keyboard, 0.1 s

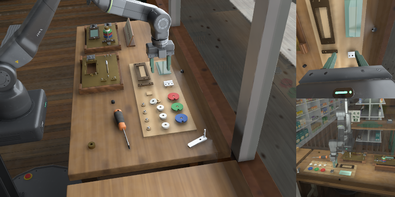R 21 741 1169, 0 100 0, 98 0 20, 59. Base. Camera 815, -3 61 79, 100 4 0

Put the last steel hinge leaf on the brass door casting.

> d8 f8 s4
